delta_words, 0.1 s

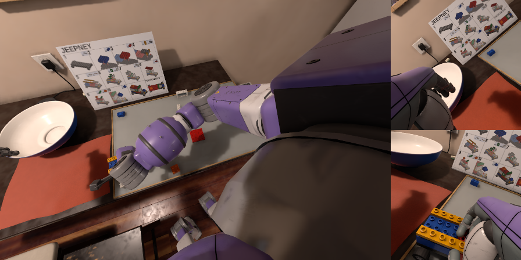R -278 526 129, -29 94 -16, -40 3 92, 13, tips 17 27 106, 17 66 108, 7 44 73, -10 40 65. L -525 364 68, 0 100 0, 19 0 -98, 96, tips 15 12 123, 21 -106 124, 4 -106 125, -13 -107 122. Base. Head -41 61. Camera 586, 0 87 48, 100 0 0

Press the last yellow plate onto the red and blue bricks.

R up 5 tipaway 3 tipright 5t500499500i500500500m500500501r500500500 L right 0 B500500500
